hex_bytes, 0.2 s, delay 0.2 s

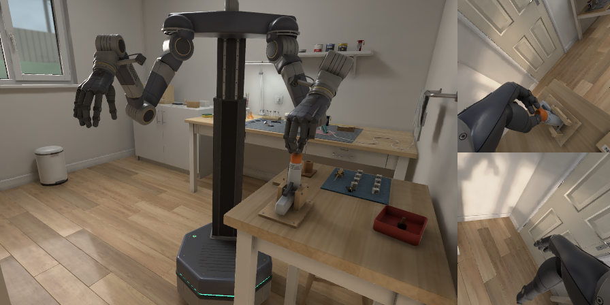R -354 124 722, 0 100 0, -4 0 -100, 96, tips 15 -12 123, 21 106 124, 4 106 125, -13 107 122, -28 104 102. L 182 170 630, 0 100 -1, 75 0 66, 7, tips 15 -35 124, 24 -60 125, 6 -55 123, -10 -40 66, -21 -39 59. Base. Camera 335, 1 28 96, 100 -3 0

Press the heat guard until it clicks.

8008008008008008000008008008008008008008008008008008008008008008008038017F6800800800A097FF7D67F980080080080286F7ED800800800800800800800800800
